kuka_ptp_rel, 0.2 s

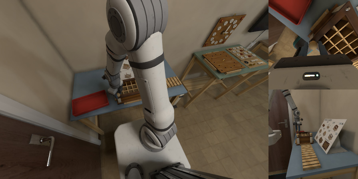R joints -25 19 135 0 26 -23, 388 151 116, 0 0 -100, 74 -67 0, 36. Torso joints 538. Base. Camera -7 132 738, 54 -15 -83, -26 -97 0

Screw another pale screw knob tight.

PTP_REL {A1 0.02, A2 0.12, A3 -0.07, A4 -0.02, A5 -0.07, A6 -23.45}
